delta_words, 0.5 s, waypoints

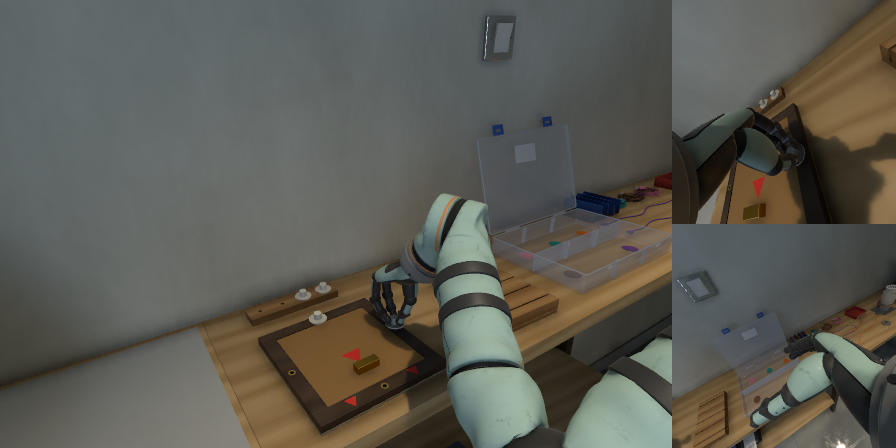R 657 32 618, -81 57 9, 26 22 94, 81, tips 13 -10 103, 18 89 104, 3 90 105. L 74 375 549, -1 100 0, 76 0 -65, 4, tips 12 -29 104, 21 -45 106, 5 -45 105. Base. Camera 413, -2 37 93, 100 5 0

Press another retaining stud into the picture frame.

R left 1 up 1 tipaway 0 L right 1 down 2 away 2 tipaway 0 close 4t503489497i497509496m500503498 B500500500
